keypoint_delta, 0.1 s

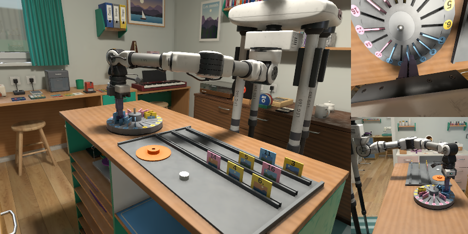R -229 259 908, 0 100 0, 65 0 -76, 2. Base. Camera 336, 1 29 96, 100 -2 0

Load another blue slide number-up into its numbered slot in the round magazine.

R500511500503500497497500503 B500500500
